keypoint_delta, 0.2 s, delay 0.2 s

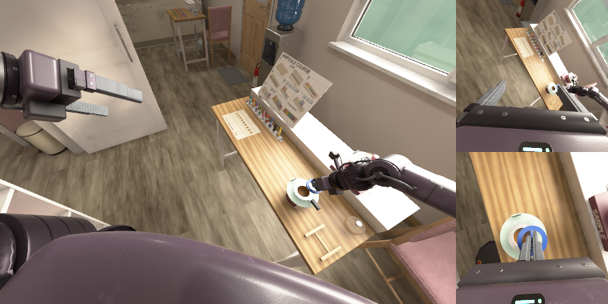R 367 617 297, -8 94 33, 98 1 22, 3. L -217 193 263, 47 69 55, 88 -44 -21, 110. Base. Camera 768, 0 80 60, 100 0 0

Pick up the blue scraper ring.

R481525500489499491478499496 L500500500500500500500500500 B500500500
